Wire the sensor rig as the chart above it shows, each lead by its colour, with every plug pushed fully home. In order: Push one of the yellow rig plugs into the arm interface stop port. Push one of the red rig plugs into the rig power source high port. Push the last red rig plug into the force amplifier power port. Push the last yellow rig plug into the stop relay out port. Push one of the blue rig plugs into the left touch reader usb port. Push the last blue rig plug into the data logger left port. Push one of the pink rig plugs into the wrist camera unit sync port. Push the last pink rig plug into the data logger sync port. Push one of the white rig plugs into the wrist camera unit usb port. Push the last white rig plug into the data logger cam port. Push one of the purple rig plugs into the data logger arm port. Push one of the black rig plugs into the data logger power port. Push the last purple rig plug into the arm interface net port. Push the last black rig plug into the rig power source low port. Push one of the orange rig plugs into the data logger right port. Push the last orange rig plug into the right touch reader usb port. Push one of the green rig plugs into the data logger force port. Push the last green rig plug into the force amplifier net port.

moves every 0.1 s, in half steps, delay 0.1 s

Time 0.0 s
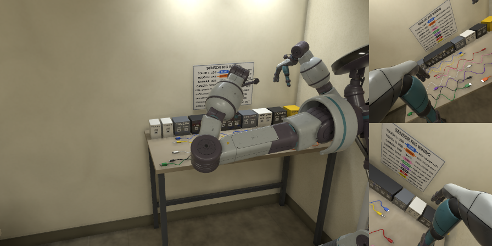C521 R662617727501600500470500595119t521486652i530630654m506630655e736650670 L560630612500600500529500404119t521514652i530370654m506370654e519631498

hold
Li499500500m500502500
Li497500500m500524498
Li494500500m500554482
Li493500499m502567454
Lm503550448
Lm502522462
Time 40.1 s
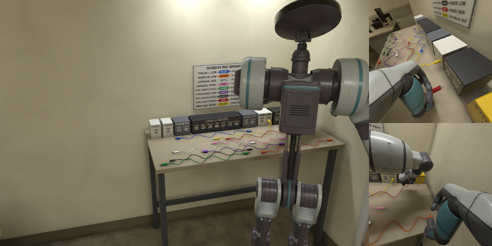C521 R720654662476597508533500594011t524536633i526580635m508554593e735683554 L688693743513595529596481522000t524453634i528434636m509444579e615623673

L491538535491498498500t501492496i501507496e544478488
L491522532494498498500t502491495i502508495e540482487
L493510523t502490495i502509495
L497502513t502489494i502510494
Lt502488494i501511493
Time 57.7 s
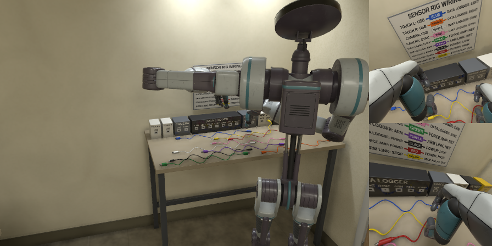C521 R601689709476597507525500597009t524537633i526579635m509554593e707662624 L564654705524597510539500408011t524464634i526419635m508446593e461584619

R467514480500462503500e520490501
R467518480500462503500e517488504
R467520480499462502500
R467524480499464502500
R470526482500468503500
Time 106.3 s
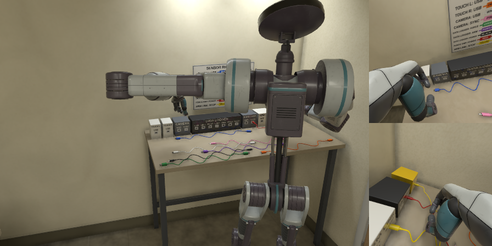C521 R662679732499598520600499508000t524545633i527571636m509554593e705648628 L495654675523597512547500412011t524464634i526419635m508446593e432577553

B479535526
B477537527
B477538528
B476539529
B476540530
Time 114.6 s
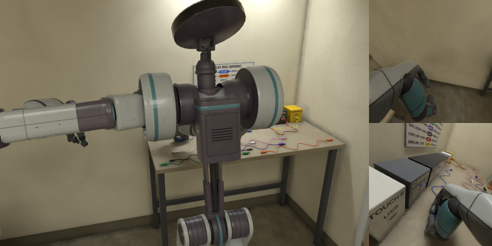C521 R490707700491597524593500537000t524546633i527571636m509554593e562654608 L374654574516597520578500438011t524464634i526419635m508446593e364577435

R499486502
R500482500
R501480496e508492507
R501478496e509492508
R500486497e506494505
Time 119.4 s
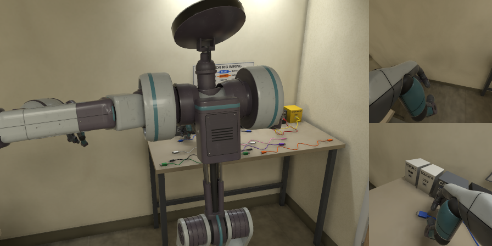C521 R496702697478597487451500587010t524536633i526580635m509554593e613638612 L374654574516597520578500438011t524464634i526419635m508446593e364577435

R496526505500488500500
R496526502499494502500
R498522499
R503514500500500500500
hold
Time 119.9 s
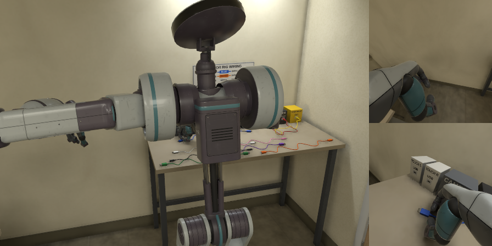C521 R495708698479597485444500583010t524537633i526580635m509554593e610638613 L374654574516597520578500438011t524464634i526419635m508446593e364577435

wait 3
R500504500
R500508500
R500500500
hold
Rt500499501
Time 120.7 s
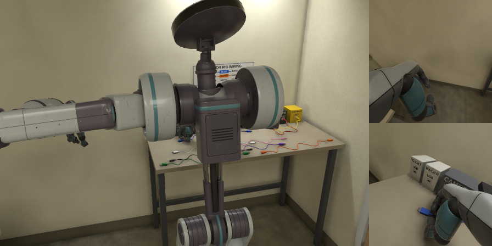C521 R495708698479597485444500583010t524537633i526580635m509554593e610638613 L374654574516597520578500438011t524464634i526419635m508446593e364577435

hold
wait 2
R497500500t499500500
Rt500504500i500496500
R497500500t500505500i500495500
hold
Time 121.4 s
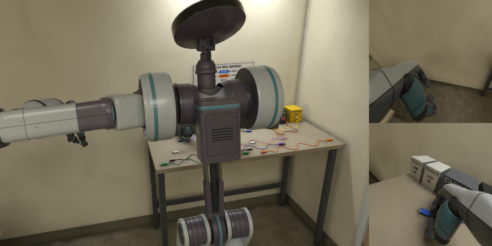C521 R495708698479597485444500583010t524537633i526579635m509554593e610638613 L374654574516597520578500438011t524464634i526419635m508446593e364577435

Rt500503500i501495500
Ri501495500
Rt500502500i501495500
Rt500503500i500495500
Rt500501499i500499499
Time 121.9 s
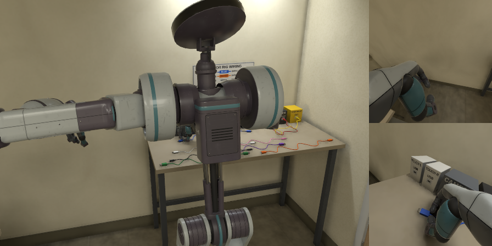C521 R495707698479597486444500583001t524542634i527572635m509554593e610638613 L374654574516597520578500438011t524464634i526419635m508446593e364577435

R500502500t501504497i501496497m500500497
Rt501508495i502493495m500499496
Rt501509496i502492496
Rt501507497i501494497m500500498
Rt500502499i500498499m500501501
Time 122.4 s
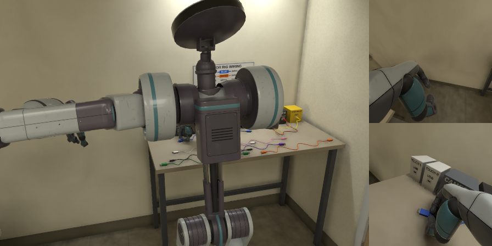C521 R495708698479597486444500583000t524542633i528571635m509554589e610638613 L374654574516597520578500438011t524464634i526419635m508446593e364577435

Rt500499500i499500500m500501502
Ri500501500
Rt500498500
Rt500498500i500502500
Rt500496500i499503500
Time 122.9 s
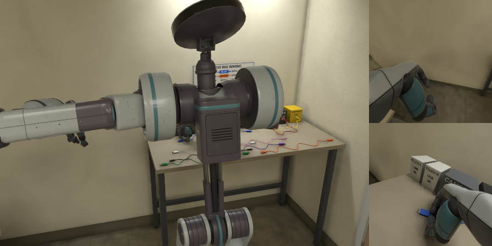C521 R495708698479597486444500583002t524541633i527572635m509555591e610638613 L374654574516597520578500438011t524464634i526419635m508446593e364577435

hold
Ri500502500
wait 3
R502500501
hold
R502500501
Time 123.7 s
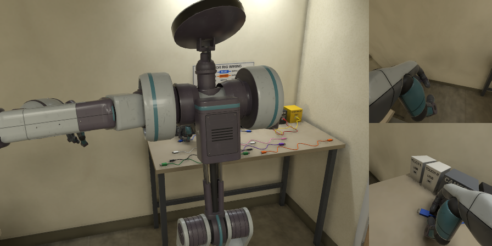C521 R495708698479597486444500583007t524538633i527575635m509555591e610638613 L374654574516597520578500438011t524464634i526419635m508446593e364577435

Ri499501499m500500501
Rt500501500i499502499
Ri500502500
hold
Rt500502501i500499501m500500501
Rt500505500i500495500
Ri500495500
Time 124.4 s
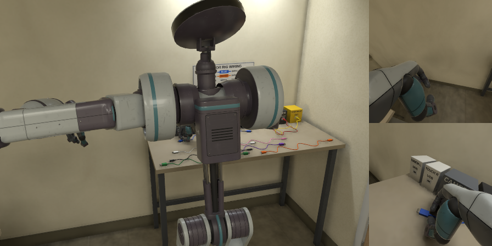C521 R495708698479597486444500583006t524539633i527577635m509554592e610638613 L374654574516597520578500438011t524464634i526419635m508446593e364577435

Rt500504500i501495500
Rt500503500i501495500
Rt500503500i501495500
Rt500503500i500495500
Rt500504500i500496500
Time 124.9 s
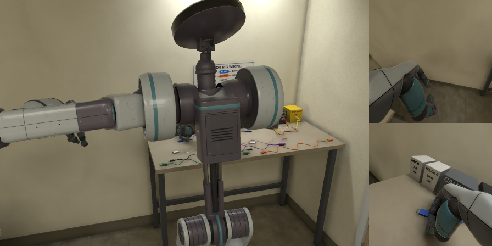C521 R495708698479597486444500583000t524545633i528568635m509554592e610638613 L374654574516597520578500438011t524464634i526419635m508446593e364577435

Rt500504500
Rt500501499i500498499
Rt500504498i501495497m500500498
Ri501494497m500500496
Rt500505497i501494497
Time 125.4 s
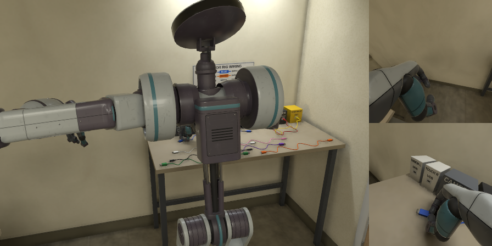C521 R495708698479597486444500583000t524546633i528566636m509555591e610638613 L374654574516597520578500438011t524464634i526419635m508446593e364577435

Rt501506497i501494497m500500496
Ri501494497m500500496
R500498500t501507497i502493497m500500496
R498484499500502500500
R494470498500504500500t501508496i502492496m500500497
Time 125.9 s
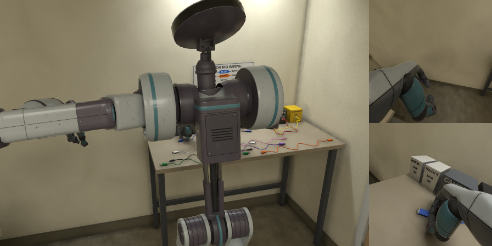C521 R495707698479597485444500583000t524546633i528566636m509555585e610638613 L374654574516597520578500438011t524464634i526419635m508446593e364577435

R488462495500514500500t501509495i501491495m500500497
R484466488500524500500t501507497i500494497m500500497
R476470485500532500500m500501497
R473470485500536500500t501508496i500493496m500501497
R472470484500538500500t501509496
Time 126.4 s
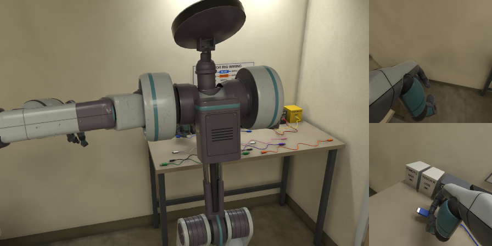C521 R491699696476597490461500592000t524546634i528565636m509555581e611638613 L374654574516597520578500438011t524464634i526419635m508446593e364577435

R472470484500538500500t501510495i501491495e477510502
R471472485498538499500t502511494i502490494e469508505
R469476487500538497500t502512494i502489494e461512506
R469484487500538497500e454516505
R468488488501538498500e449518504
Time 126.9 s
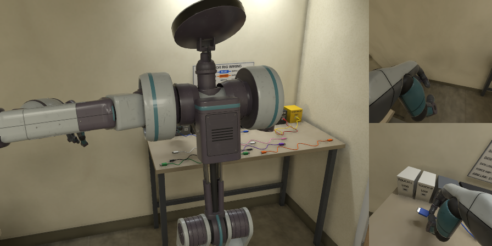C521 R484691693474596498494500600000t524546634i528565636m509556579e605641613 L374654574516597520578500438011t524464634i526419635m508446593e364577435

R470488492501538498500t502513494i502489493e445516506
R469494490500538497500e439516506
R469494490500538497500e435514505
R468494491500540497500e431512504
R468500491500540497500e428512501
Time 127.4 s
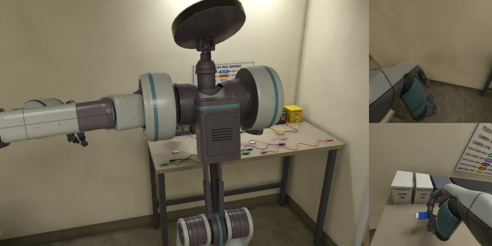C521 R477688691474596508528500596000t522548634i534563635m509556579e591646614 L374654574516597520578500438011t524464634i526419635m508446593e364577435

R468508491500538497500e425512499
R468510491500538497500e423510497
R468510491500538497500
R469512490500538497500
R468510491500538497500
